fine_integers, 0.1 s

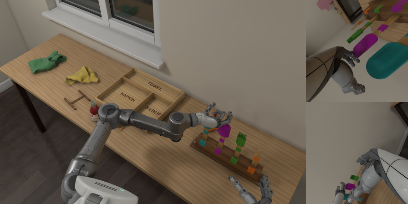R 463 -291 411, 69 72 -6, 67 -67 -32, 104, tips 9 -10 133, 25 112 135, 7 113 135, -11 113 131. L 776 -16 303, 100 1 -1, -1 99 14, 70, tips 12 -8 134, 31 -95 135, 6 -93 135, -11 -44 71. Base. Camera -75 -378 1285, 51 48 -72, 64 -77 -5
46343,-29108,41117,-18221,-4429,-14868,10370,876,-996,13308,2489,11225,13492,652,11269,13534,-1138,11308,13134,77556,-1567,30294,971,15823,1174,6968,1164,-837,13423,3068,-9539,13531,631,-9311,13549,-1060,-4356,7136,0,0,0

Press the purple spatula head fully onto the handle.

46286,-29109,41174,-18227,-4449,-14879,10370,877,-993,13308,2491,11221,13493,655,11266,13535,-1140,11305,13136,77597,-1626,31779,1094,15690,1331,6974,1160,-819,13418,3395,-9589,13527,636,-9319,13551,-1061,-4338,7086,9,5,1
